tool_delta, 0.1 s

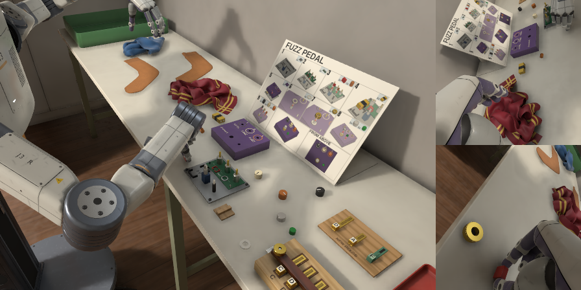R -89 608 767, 21 97 12, -48 0 88, 6, tips 15 31 125, 15 61 127, 6 43 74, -10 41 66, -21 39 60. L -258 365 1170, 0 100 0, -86 0 51, 96, tips 15 12 123, 21 -106 124, 4 -106 125, -13 -107 122, -28 -104 102. Base. Camera 627, 1 60 80, 100 -1 0

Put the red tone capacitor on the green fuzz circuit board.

R500500501500500500494t501508497i501492496m500500500r500500500l500501499 L500500500 B500500500
